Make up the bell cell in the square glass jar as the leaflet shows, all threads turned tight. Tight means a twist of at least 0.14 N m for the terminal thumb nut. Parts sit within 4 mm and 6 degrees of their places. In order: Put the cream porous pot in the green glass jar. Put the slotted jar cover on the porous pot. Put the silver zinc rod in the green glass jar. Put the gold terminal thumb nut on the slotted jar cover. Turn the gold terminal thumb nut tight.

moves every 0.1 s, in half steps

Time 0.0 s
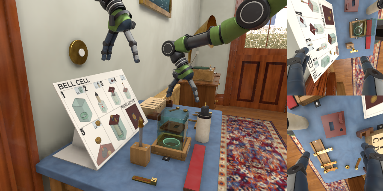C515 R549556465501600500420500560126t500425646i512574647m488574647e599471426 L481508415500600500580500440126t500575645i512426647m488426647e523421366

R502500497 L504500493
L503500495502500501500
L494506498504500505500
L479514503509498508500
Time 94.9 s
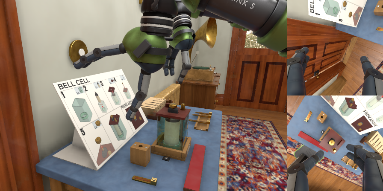C515 R528521404491598516465482592056t500463645i512536647m488536646e613472406 L483520344431571516569571484126t500575645i512426647m488426647e590495319

hold
hold
hold
hold
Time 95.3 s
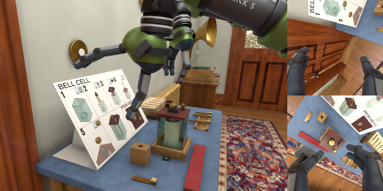C515 R528521404491598516465482592056t500463645i512536647m488536646e613472406 L483520344431571516569571484126t500575645i512426647m488426647e590495319

done
